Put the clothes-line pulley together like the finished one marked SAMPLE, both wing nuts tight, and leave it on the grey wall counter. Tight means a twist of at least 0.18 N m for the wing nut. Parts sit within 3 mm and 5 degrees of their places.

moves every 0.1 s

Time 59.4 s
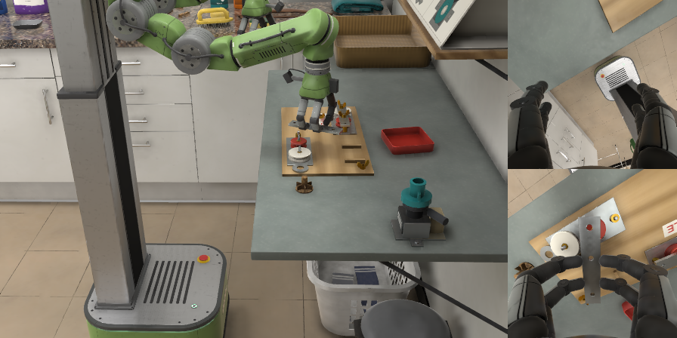C529 R535661598500600500554500584020t518480630i518517630m482517630r482481631e460614613 L499638702500600498444498417126t518574647i518426647m482426647r482574647e428603718

R493500502500537501500
R493501503500537501500
R493501502500537500500m500494498
R493502503500536500500
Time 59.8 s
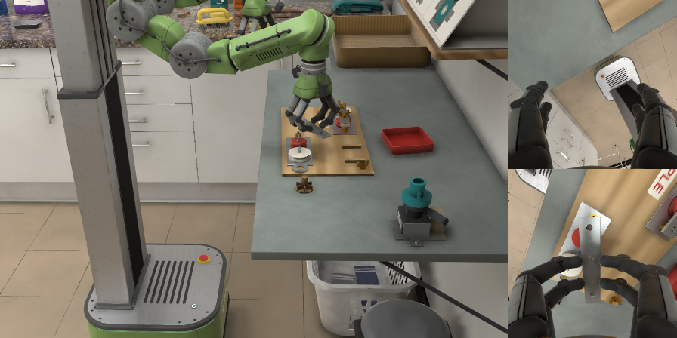C529 R532662599500600500591500542020t518480630i518517630m482517630r482481631e458617613 L499638702500600498444498417126t518574647i518426647m482426647r482574647e428603718

R493503502500535500500
R495508502500528500500
R496511501500519500500
R498507501500510500500
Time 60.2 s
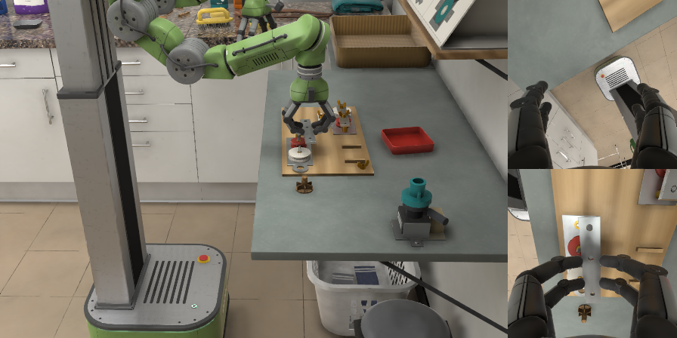C529 R530665600500600500600500500020t518480630i518517630m482517631r482481631e456620614 L499638702500600498444498417126t518574647i518426647m482426647r482574647e428603718

hold
hold
R499499500
hold
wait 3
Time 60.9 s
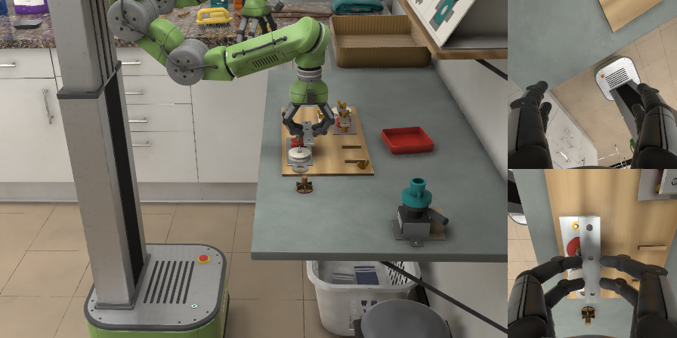C529 R530666600500600500600500498020t518480630i518517630m482517631r482481631e456621614 L499638702500600498444498417126t518574647i518426647m482426647r482574647e428603718

R496499500m500494497
R493500500
R491501500
R490501500
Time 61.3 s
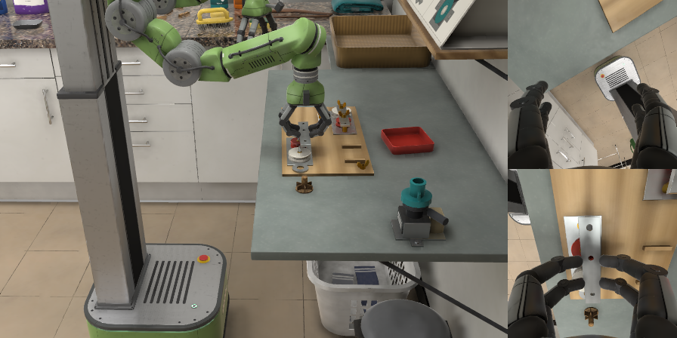C529 R527667600500600500600500498020t518480630i518517630m482517631r482481631e454622614 L499638702500600498444498417126t518574647i518426647m482426647r482574647e428603718

R490500500
R491501500
R494501501
R497501501r500509495
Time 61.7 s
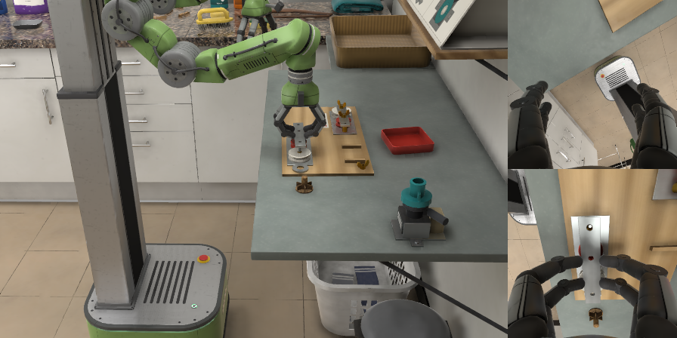C529 R525667600500600500600500498020t518480630i518517630m482517631r482481631e451622614 L499638702500600498444498417126t518574647i518426647m482426647r482574647e428603718

R498501500
R499502500t500502499
R499503500
R499503500
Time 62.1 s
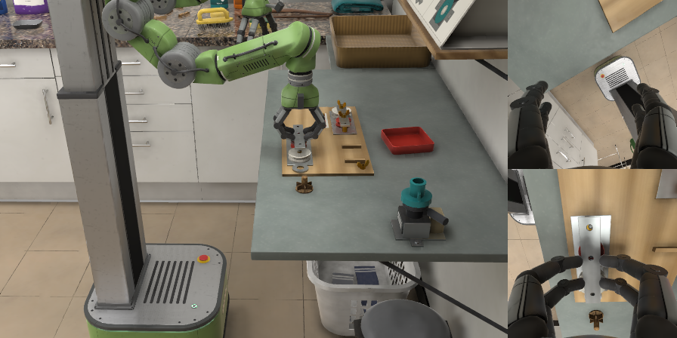C529 R525669600500600500600500498020t518480630i518517630m482517631r482481631e451623614 L499638702500600498444498417126t518574647i518426647m482426647r482574647e428603718

R499503500
R499504501
R499504500
R499503500
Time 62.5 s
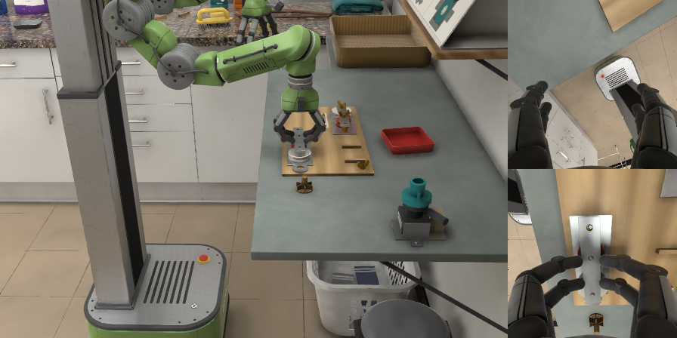C529 R525671600500600500600500498020t518480630i518517630m482517631r482481631e451624614 L499638702500600498444498417126t518574647i518426647m482426647r482574647e428603718

R499503500
R499503500
R499501500
R499500501
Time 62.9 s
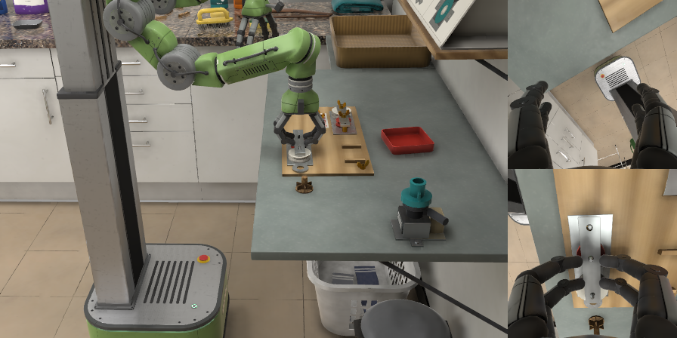C529 R525672600500600500600500498020t518480630i518517630m482517631r482481631e450624614 L499638702500600498444498417126t518574647i518426647m482426647r482574647e428603718

hold
R499499500
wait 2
Ri500495498m500496498r500507497
Rt500501500i500498499m500498499r500502499
Rt500499500i500501500m500501500r500499500
Rt500498500i500502500
Rt500497500i500503500m500503500r500497500
